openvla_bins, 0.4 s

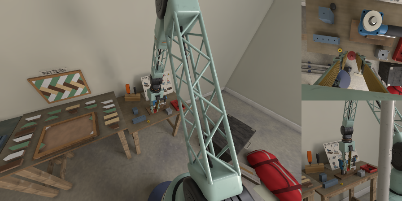R 38 90 1001, 0 75 67, 90 -29 33, 37. Base. Head -18 41. Camera 867, 0 -75 -66

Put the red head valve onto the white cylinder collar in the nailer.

127 63 101 128 128 128 40 128 128 128 128 128
